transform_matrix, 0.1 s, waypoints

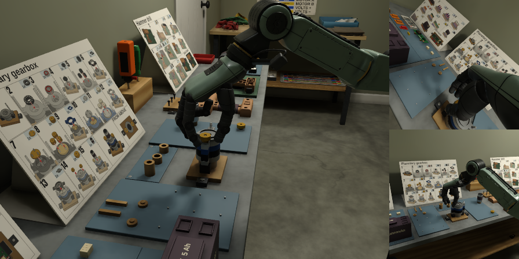R 587 -3 110, 0 0 -100, 100 -7 0, 27, tips 19 32 149, 31 79 150, 8 78 150, -13 48 80. Camera 754 659 437, -19 -89 -42, -98 21 0
matrix: 0.074 0.997 -0.003 0.587 0.997 -0.074 -0.002 -0.003 -0.002 -0.003 -1.000 0.110; gripper: 0.027; thumb: 0.019 0.032 0.149; index: 0.031 0.079 0.150; middle: 0.008 0.078 0.150; ring: -0.013 0.048 0.080

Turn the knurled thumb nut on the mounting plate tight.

matrix: 0.076 0.997 0.010 0.576 0.997 -0.076 0.009 -0.017 0.010 0.009 -1.000 0.109; gripper: 0.024; thumb: 0.021 0.035 0.149; index: 0.030 0.078 0.150; middle: 0.008 0.079 0.150
